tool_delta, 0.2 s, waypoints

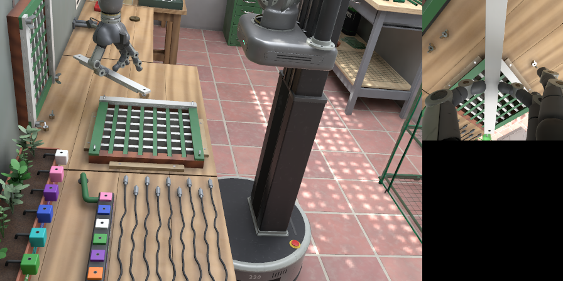R -245 659 1381, 1 100 3, 60 -3 80, 22, tips 0 -25 158, 30 100 174, 0 20 160, -30 101 174. Base. Camera 1600, 7 54 84, 99 -13 0

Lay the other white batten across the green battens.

R444478499500500483485t500504498i500500500m500496498r500500500 B500500500
